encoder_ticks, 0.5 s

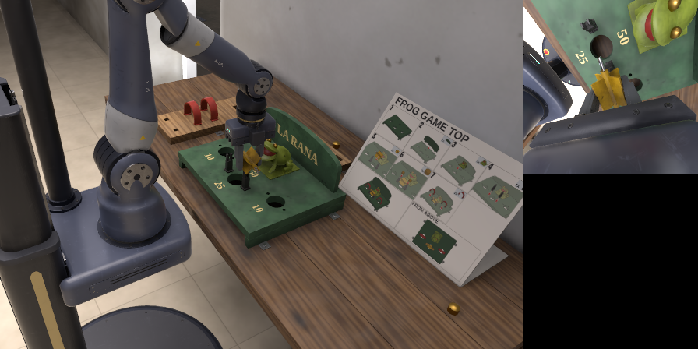R joints 2 13 116 -1 52 -85, 356 -13 142, 0 -1 -100, 99 -12 0, 40. Torso joints 499. Base. Camera -185 -812 832, 47 65 -60, 83 -55 7
2070,2191,3364,2038,2635,1086,40,499,0,0,2048

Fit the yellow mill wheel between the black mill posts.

1956,2243,3376,2044,2573,1121,30,499,0,0,2048
